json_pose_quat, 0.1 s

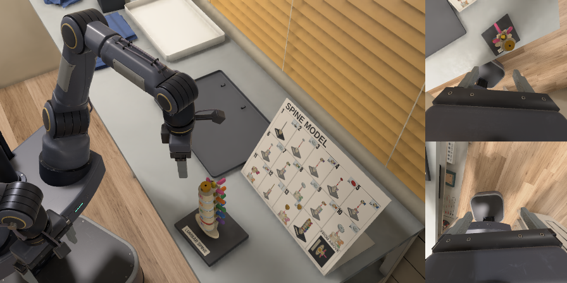R 369 -152 1042, 0 0 -100, 0 -100 0, 110. L 487 198 1104, 1 0 -100, 53 -85 0, 77. Base. Camera 918 -346 1981, -35 55 -76, 85 53 -1
{"right": {"position": [0.369, -0.152, 1.042], "rotation": [0.000, 1.000, 0.000, -0.001], "gripper": 0.110}, "left": {"position": [0.487, 0.198, 1.104], "rotation": [0.000, -0.961, -0.275, -0.004], "gripper": 0.077}, "base": [0.000, 0.000, 0.000]}

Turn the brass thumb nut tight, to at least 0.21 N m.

{"right": {"position": [0.369, -0.152, 1.043]}, "left": {"position": [0.438, 0.198, 1.114], "rotation": [0.001, -0.961, -0.275, -0.003], "gripper": 0.082}}
